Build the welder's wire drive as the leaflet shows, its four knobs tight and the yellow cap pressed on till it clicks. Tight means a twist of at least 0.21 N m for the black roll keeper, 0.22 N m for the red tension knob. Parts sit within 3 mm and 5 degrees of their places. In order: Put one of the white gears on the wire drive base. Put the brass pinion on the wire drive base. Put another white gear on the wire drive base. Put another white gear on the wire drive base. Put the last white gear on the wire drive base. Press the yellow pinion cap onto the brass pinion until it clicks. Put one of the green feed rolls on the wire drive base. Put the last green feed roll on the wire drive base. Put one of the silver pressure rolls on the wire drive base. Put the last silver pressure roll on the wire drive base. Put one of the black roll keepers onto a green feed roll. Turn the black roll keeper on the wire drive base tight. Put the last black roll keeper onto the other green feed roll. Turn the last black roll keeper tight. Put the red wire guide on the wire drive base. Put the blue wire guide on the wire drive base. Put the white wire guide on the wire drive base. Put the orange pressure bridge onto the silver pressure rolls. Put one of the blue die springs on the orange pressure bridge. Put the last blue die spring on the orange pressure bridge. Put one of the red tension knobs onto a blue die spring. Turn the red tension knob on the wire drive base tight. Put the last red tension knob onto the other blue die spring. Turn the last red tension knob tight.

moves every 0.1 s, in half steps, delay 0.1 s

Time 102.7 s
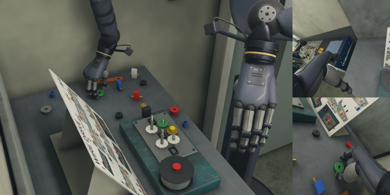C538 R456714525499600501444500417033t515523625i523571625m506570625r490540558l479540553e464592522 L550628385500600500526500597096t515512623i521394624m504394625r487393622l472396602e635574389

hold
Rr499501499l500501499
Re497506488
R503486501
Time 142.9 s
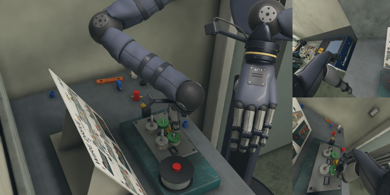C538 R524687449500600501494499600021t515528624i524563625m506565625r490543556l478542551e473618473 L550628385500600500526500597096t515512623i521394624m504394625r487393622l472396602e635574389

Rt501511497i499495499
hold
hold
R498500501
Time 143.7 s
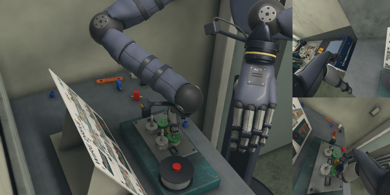C538 R523689449500600501494499600021t515528624i523564625m506565625r490543556l478542551e474619474 L550628385500600500526500597096t515512623i521394624m504394625r487393622l472396602e635574389

R499512498
R500510500
R500510500
R500508500
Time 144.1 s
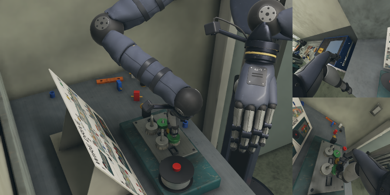C538 R523692449500600501494499600021t515528624i523564625m506565625r490543556l478542551e474620474 L550628385500600500526500597096t515512623i521394624m504394625r487393622l472396602e635574389

hold
R500502500
hold
R500500500
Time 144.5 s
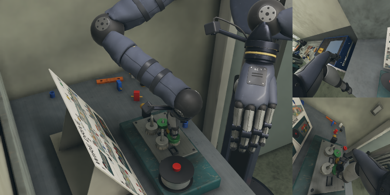C538 R523693449500600501494499600021t515528624i523564625m506565625r490543556l478542551e474620474 L550628385500600500526500597096t515512623i521394624m504394625r487393622l472396602e635574389

R500498500498510501500t501513497i500494498m500493497
R500500500497532499500
R500500500499548498500
R498498501500554500500
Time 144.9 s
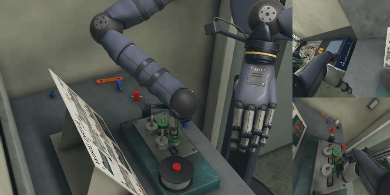C538 R523693449500600500509500600020t514528624i524563625m506565625r490543556l478542551e474620475 L550628385500600500526500597096t515512623i521394624m504394625r487393622l472396602e635574389

R501498502500554500500m499492497
R501500502500554500500t502514496
R500500500499554498500t503516495i498493498m499491496
R500498500499554498500t503514496i498494498
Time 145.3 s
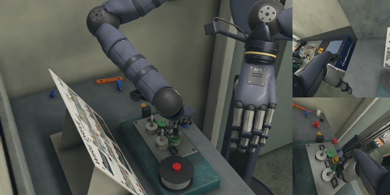C538 R523693450500600500547500588020t514529624i524563625m506565625r490543556l478542551e471618482 L550628385500600500526500597096t515512623i521394624m504394625r487393622l472396602e635574389

R501498502500542500500t501507498i499497499m500496498
Rt499500500i501500500m501500500
R500500500500478500500t499498500i501501500m500502500
R502500499500430500500t500497500i500503500m500503500
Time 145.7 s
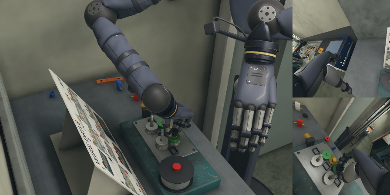C538 R523693450500600500565500576022t514527624i524564625m506566625r490543556l478542551e469616488 L550628385500600500526500597096t515512623i521394624m504394625r487393622l472396602e635574389

R502500499498400501500t500497500i500504500m500504500e525518432
R504498499498388501500m500502500
R502498499501386502500i500503500r500498502l500499502
R502500499501388502500t501499500r500499504l500499503e522490425
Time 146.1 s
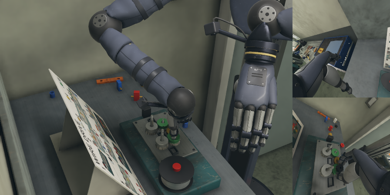C538 R523693450501600499500501600029t514524624i525568625m506569625r490543556l478542551e473619477 L550628385500600500526500597096t515512623i521394624m504394625r487393622l472396602e635574389

R502500499501388502500t501500500r500498507l501498506e517458407
R502500499499388503500i499501500l501499503e522438397
R500500500501388502500t500505500i499496500m501496500r500499506l501498506e529444409
R500498500501388502500r500499504
